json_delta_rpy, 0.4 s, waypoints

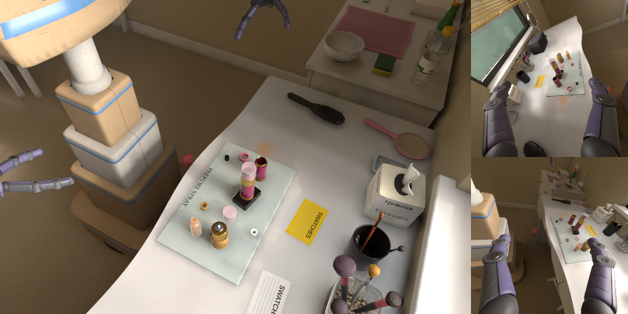R 289 -362 283, 29 87 -39, 95 -23 21, 126, tips 0 -74 146, 0 74 147. L 495 231 343, 32 -87 -36, -90 -17 -40, 126, tips 0 75 146, 0 -74 147. Base. Camera 813 -536 839, -28 54 -79, 88 47 1

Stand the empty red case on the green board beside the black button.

{"right": {"position": {"x": 0.2, "y": 0.3, "z": -0.1}, "rotation": {"roll": 0.0, "pitch": -0.1, "yaw": 0.0}}, "left": {"position": {"x": 0.0, "y": 0.4, "z": -0.2}, "rotation": {"roll": -0.1, "pitch": -0.1, "yaw": 0.0}}, "base": {"forward": 76.0, "left": 0.5, "turn_left": 0.1}}
